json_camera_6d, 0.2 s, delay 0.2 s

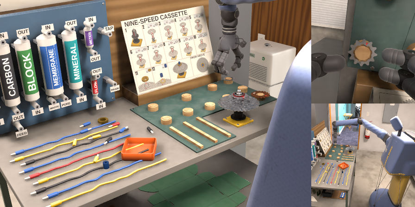R 328 -143 1846, 5 91 41, -76 30 -58, 48, tips 0 -36 159, 15 35 161, -15 34 160. Camera 1521, -5 -91 -41
{"arm": {"position": [0.328, -0.143, 1.846], "rotation": [0.647, 0.278, -0.710, -0.760, 0.301, -0.575], "gripper": 0.048, "thumb": [0.000, -0.036, 0.159], "index": [0.015, 0.035, 0.161], "middle": [-0.015, 0.034, 0.160]}}

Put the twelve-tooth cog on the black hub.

{"arm": {"position": [0.329, -0.133, 1.851], "rotation": [0.647, 0.277, -0.710, -0.760, 0.301, -0.576], "gripper": 0.049, "thumb": [0.000, -0.036, 0.159], "index": [0.015, 0.034, 0.161], "middle": [-0.015, 0.034, 0.161]}}
